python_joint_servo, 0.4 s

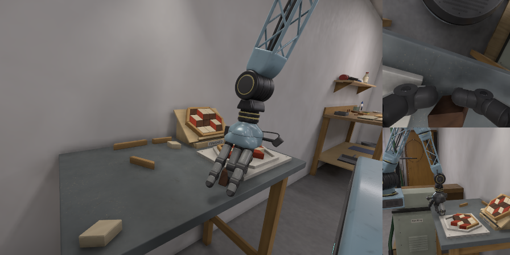R joints 45 25 25 143 -12 19 -109, 419 -115 22, -1 12 -99, -15 98 12, 15, tips 0 -22 157, 30 124 158, 0 17 159, -30 120 161. Torso joints 506. Base. Camera 183 343 295, 68 -69 -24, -70 -71 7
arm.servo_j([0.784, 0.428, 0.435, 2.487, -0.213, 0.326, -1.901])
arm.gripper.move(0.015)
arm.move_thumb(0.000, -0.022, 0.157)
arm.move_index(0.030, 0.124, 0.158)
arm.move_middle(0.000, 0.017, 0.159)
arm.move_ring(-0.030, 0.120, 0.161)
torso.move(0.506)
base.move(0.000, 0.000, 0.000)

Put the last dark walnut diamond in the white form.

arm.servo_j([0.773, 0.424, 0.446, 2.462, -0.203, 0.353, -1.891])
arm.gripper.move(0.016)
arm.move_thumb(0.000, -0.021, 0.158)
arm.move_index(0.030, 0.124, 0.157)
arm.move_middle(0.000, 0.018, 0.161)
arm.move_ring(-0.030, 0.125, 0.157)
